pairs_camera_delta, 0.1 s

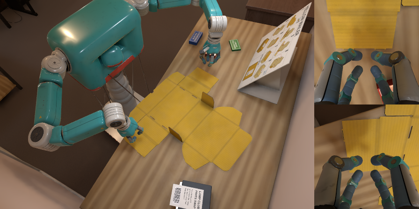R -99 125 948, 24 41 88, 97 -14 -19, 23, tips 0 -18 123, 18 0 123, 0 19 123, -18 0 123. L 267 -221 1133, 0 64 77, -100 2 -1, 24, tips 0 19 123, 19 0 123, 0 -19 123, -19 0 123. Base. Camera 939, -12 -54 -83

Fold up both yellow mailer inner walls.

R: position x=-20 y=+36 z=+10 rotation rx=-0.1 ry=+0.1 rz=+0.0 grip=+1 thumb thumb_x=+0 thumb_y=+0 thumb_z=+0 index index_x=+0 index_y=+0 index_z=+1 middle middle_x=+0 middle_y=+0 middle_z=+0 ring ring_x=+0 ring_y=+0 ring_z=+0 | L: position x=+3 y=+14 z=+22 rotation rx=+0.0 ry=-0.2 rz=-0.3 thumb thumb_x=+0 thumb_y=+0 thumb_z=+0 index index_x=+0 index_y=+0 index_z=+0 middle middle_x=+0 middle_y=+0 middle_z=+0 ring ring_x=+0 ring_y=+0 ring_z=+0 | base forward=+1 left=+0 turn_left=+0.0
